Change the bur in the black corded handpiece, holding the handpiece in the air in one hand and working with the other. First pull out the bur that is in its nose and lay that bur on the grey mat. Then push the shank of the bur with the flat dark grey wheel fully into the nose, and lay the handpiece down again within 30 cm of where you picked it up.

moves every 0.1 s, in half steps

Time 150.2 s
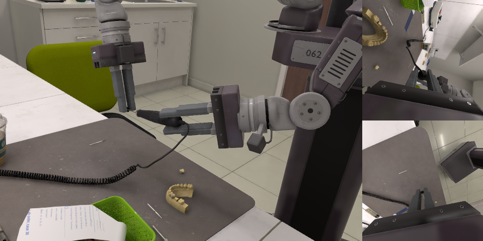C525 R475575419519596477582498557011e513473447 L496568392406525523475403502026e596500392

R506494502
R506500502
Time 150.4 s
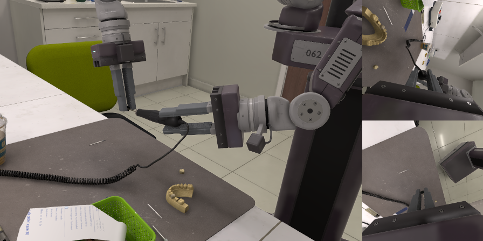C525 R475575419519596477582498558011e513473447 L496568392406524523475403502026e596501392

R503498503
R503494503
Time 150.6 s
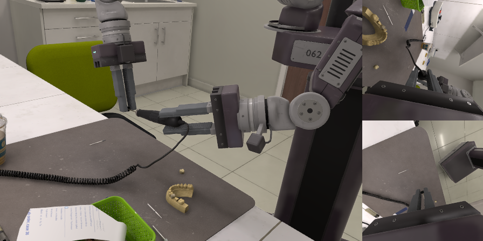C525 R475575419519595477582498557011e513473448 L496568392406525523475403502026e596501392

R503496503
R506502502
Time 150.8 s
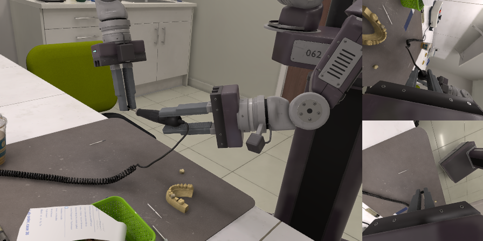C525 R475575420519595477582498557011e513473448 L496568392406524524475403502026e596501392

R506500502
hold
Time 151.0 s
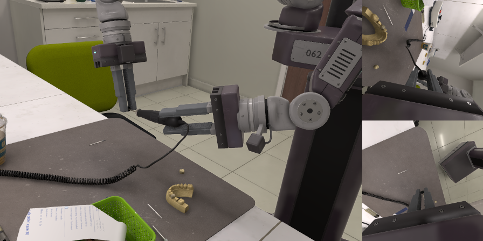C525 R475575420519595477582498557011e513473448 L496568392406525524475403502026e596501392

R504494501
R504496501
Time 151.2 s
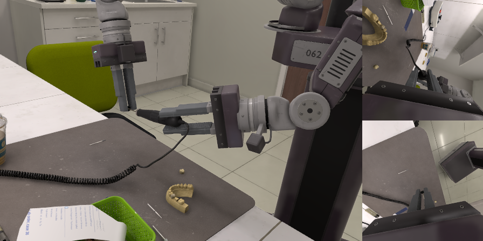C525 R475575420519595477582498557011e513472448 L496568392406524524475403502026e596501392

hold
hold
hold
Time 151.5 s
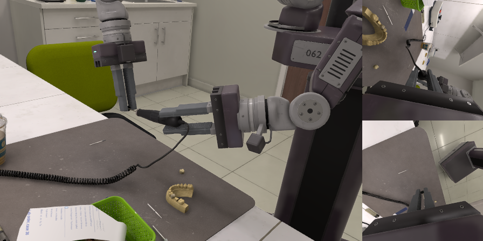C525 R475575420519595477582498557011e513473448 L496568392406524524475403502026e596501392

R502498501498496499500
R502498499496492499500
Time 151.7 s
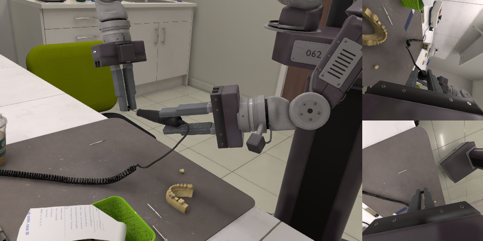C525 R475575419520595476581498559011e513473448 L496568392406525523475403502026e596501392

R499498496494486498500
R498498493492482498500
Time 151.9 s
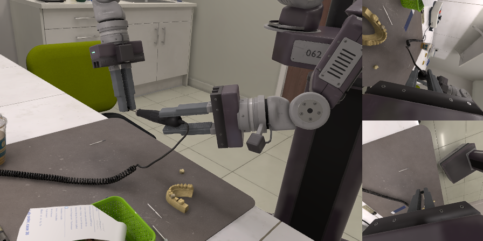C525 R475575419522594476577499564011e512475448 L496568392406524523475403502026e596501392

R498500493492482498500
R502498494494486500500
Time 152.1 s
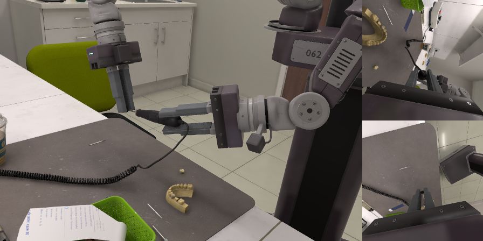C525 R474575418524594475573500568011e511478448 L496568392406525523475403502026e596501392

R506496493
R509494492
